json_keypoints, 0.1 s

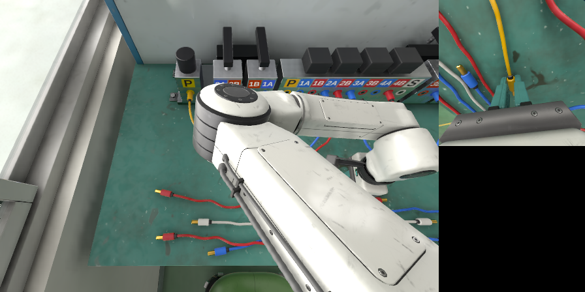R 606 -170 16, -2 -14 -99, 99 -12 0, 15. Base. Head 0 67. Camera 500 195 543, 39 0 -92, 0 -100 0
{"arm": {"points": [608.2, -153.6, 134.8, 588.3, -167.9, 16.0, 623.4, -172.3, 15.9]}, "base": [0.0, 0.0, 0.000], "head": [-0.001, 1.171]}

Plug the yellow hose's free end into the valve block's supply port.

{"arm": {"points": [608.8, -153.1, 142.9, 596.4, -168.4, 24.1, 616.6, -170.7, 24.1]}, "base": [0.2, 0.0, 0.000]}
